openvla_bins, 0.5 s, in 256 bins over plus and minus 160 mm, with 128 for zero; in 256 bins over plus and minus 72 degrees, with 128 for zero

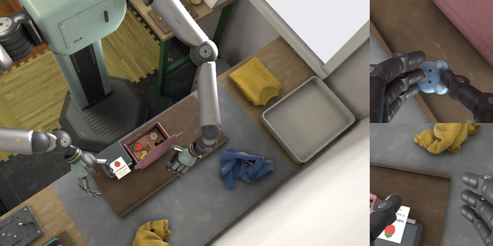R -303 220 1248, 49 67 56, -61 72 -33, 70, tips 0 -44 145, 23 43 147, 0 43 146, -23 43 147. L -53 180 1451, -60 47 65, 4 -80 60, 18, tips 0 19 145, 23 -16 146, 0 -16 146, -23 -21 148. Base. Camera 1484, 11 -34 -93

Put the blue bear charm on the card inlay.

128 128 128 128 128 128 142 128 128 128 128 128 128 128 128 128 128 128 128 190 53 139 135 120 86 6 128 128 128 128 128 128 128 127 129 128 128 128 128 128 128
